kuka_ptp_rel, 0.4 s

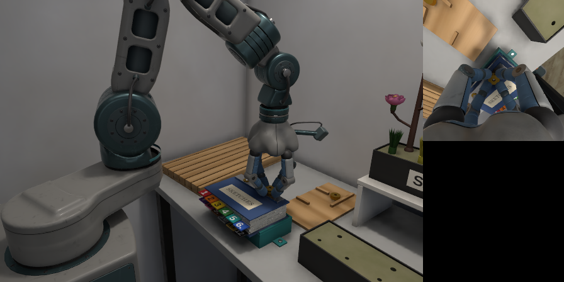R joints -17 39 8 130 0 43 165, 489 -58 104, 0 1 -100, -99 12 0, 18, tips 0 -18 156, 19 0 157, 0 19 157, -18 0 157. Torso joints 586. Base. Camera 5 -503 471, 55 75 -37, 80 -60 -2

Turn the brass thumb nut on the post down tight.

PTP_REL {A1 1.37, A2 -1.98, A3 -0.71, A4 0.63, A5 0.00, A6 -0.04, A7 -10.06}
GRIP(16.6)
SET_thumb({thumb_x 0.0, thumb_y -17.2, thumb_z 9.3})
SET_index({index_x 30.4, index_y 0.0, index_z 17.4})
SET_middle({middle_x 0.0, middle_y 29.4, middle_z 17.3})
SET_ring({ring_x -27.8, ring_y 0.0, ring_z 17.5})
